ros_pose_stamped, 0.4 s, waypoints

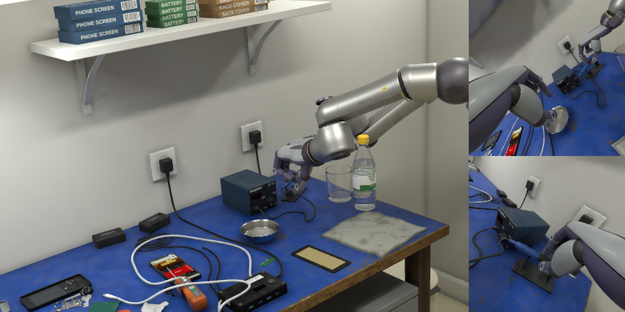R 810 9 64, 28 21 -94, 95 11 30, 10, tips 17 38 137, 24 65 137, 6 64 138, -11 28 70. L 697 285 160, 34 -16 -93, -83 41 -38, 11, tips 17 -28 137, 25 -74 138, 5 -36 98, -11 -31 88. Camera 69 1690 780, 46 -83 -33, -88 -46 -9
right_pose: {position: {x: 0.8099, y: 0.0089, z: 0.0640}, orientation: {x: 0.646, y: 0.743, z: 0.172, w: 0.036}}
right_gripper: {position: 0.0102}
right_thumb: {thumb_x: 0.0170, thumb_y: 0.0376, thumb_z: 0.1368}
right_index: {index_x: 0.0237, index_y: 0.0648, index_z: 0.1374}
right_middle: {middle_x: 0.0055, middle_y: 0.0637, middle_z: 0.1378}
right_ring: {ring_x: -0.0110, ring_y: 0.0277, ring_z: 0.0703}
left_pose: {position: {x: 0.6971, y: 0.2853, z: 0.1602}, orientation: {x: -0.519, y: 0.833, z: -0.162, w: 0.105}}
left_gripper: {position: 0.0110}
left_thumb: {thumb_x: 0.0165, thumb_y: -0.0278, thumb_z: 0.1367}
left_index: {index_x: 0.0245, index_y: -0.0741, index_z: 0.1380}
left_middle: {middle_x: 0.0055, middle_y: -0.0364, middle_z: 0.0980}
left_ring: {ring_x: -0.0109, ring_y: -0.0307, ring_z: 0.0883}

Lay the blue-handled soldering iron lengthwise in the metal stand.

right_pose: {position: {x: 0.8077, y: 0.0118, z: 0.0633}, orientation: {x: 0.655, y: 0.733, z: 0.180, w: 0.035}}
right_gripper: {position: 0.0000}
right_thumb: {thumb_x: 0.0158, thumb_y: 0.0556, thumb_z: 0.1308}
right_index: {index_x: 0.0226, index_y: 0.0576, index_z: 0.1351}
right_middle: {middle_x: 0.0055, middle_y: 0.0538, middle_z: 0.1330}
right_ring: {ring_x: -0.0109, ring_y: 0.0277, ring_z: 0.0710}
left_pose: {position: {x: 0.6972, y: 0.2852, z: 0.1603}, orientation: {x: -0.518, y: 0.833, z: -0.162, w: 0.105}}
left_gripper: {position: 0.0113}
left_thumb: {thumb_x: 0.0164, thumb_y: -0.0280, thumb_z: 0.1367}
left_index: {index_x: 0.0247, index_y: -0.0742, index_z: 0.1380}
left_middle: {middle_x: 0.0055, middle_y: -0.0365, middle_z: 0.0982}
left_ring: {ring_x: -0.0109, ring_y: -0.0306, ring_z: 0.0883}
